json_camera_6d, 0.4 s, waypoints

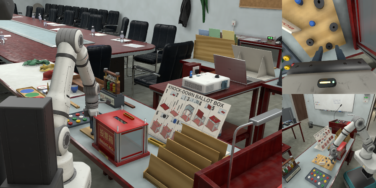R -259 184 1628, -2 95 32, 35 31 -89, 42. Base. Camera 755, 2 -95 -32
{"arm": {"position": [-0.259, 0.184, 1.628], "rotation": [0.936, -0.096, 0.337, 0.350, 0.306, -0.885], "gripper": 0.042}, "base": [0.000, 0.000, 0.000]}

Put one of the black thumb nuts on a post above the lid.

{"arm": {"position": [-0.260, 0.207, 1.636], "rotation": [0.937, -0.097, 0.337, 0.350, 0.307, -0.885], "gripper": 0.042}, "base": [0.000, 0.000, 0.000]}
